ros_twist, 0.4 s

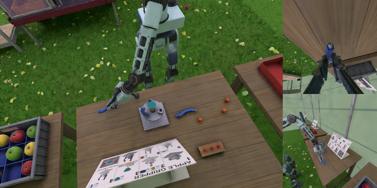R 509 -442 923, 0 -70 -71, 100 -1 0, 13. Base. Camera 958 -258 1725, -51 2 -86, 23 96 -12

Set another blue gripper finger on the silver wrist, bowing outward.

twist: {linear: {x: 0.013, y: 0.068, z: 0.049}, angular: {x: 0.50, y: -0.02, z: 0.00}}
gripper: {position: 0.000}
cmd_vel: {linear: {x: 0.000, y: 0.000}, angular: {z: 0.000}}
